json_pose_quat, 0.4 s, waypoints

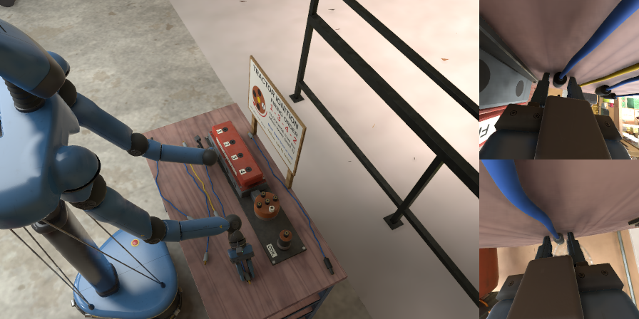R 491 -468 818, -7 -79 -61, 100 -9 0, 33. L 558 195 818, 5 71 -70, -100 8 0, 38. Base. Camera 226 -909 2319, 26 53 -81, 90 -43 1
{"right": {"position": [0.491, -0.468, 0.818], "rotation": [0.297, 0.661, 0.606, -0.328], "gripper": 0.033}, "left": {"position": [0.558, 0.195, 0.818], "rotation": [0.282, -0.627, 0.678, 0.261], "gripper": 0.038}, "base": [0.000, 0.000, 0.000]}

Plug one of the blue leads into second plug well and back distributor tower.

{"right": {"position": [0.490, -0.468, 0.818], "rotation": [0.297, 0.661, 0.606, -0.327], "gripper": 0.000}, "left": {"position": [0.558, 0.194, 0.818], "rotation": [0.281, -0.627, 0.678, 0.261], "gripper": 0.000}}
